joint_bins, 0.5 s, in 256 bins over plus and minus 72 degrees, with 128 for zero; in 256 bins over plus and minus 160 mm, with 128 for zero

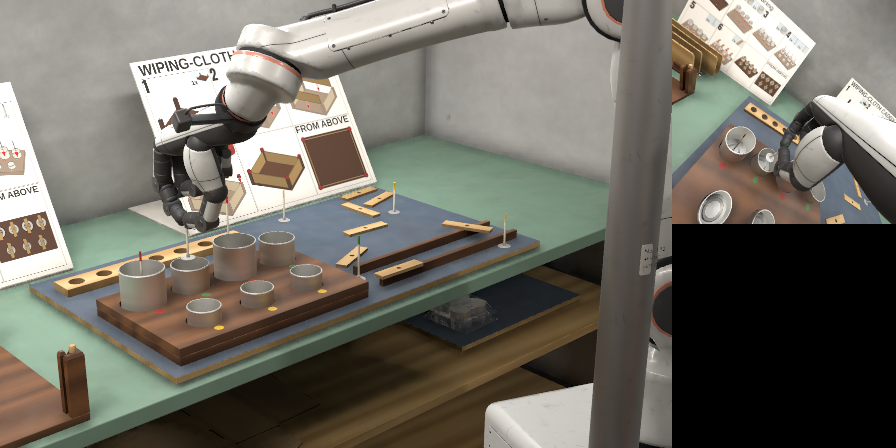R joints -61 7 101 -53 50 49, 441 502 922, 10 4 -99, 93 36 11, 0, tips 25 56 154, 27 76 156, 9 64 89, -15 60 80, -31 60 72. Torso joints 322. Base. Camera -908 773 1413, 89 -32 -34, -34 -94 -1

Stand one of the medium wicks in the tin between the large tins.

128 130 133 125 122 135 1 128 128 128 128 128 128 128 128 128 128 128 128 128 128 128 128 128 128 128
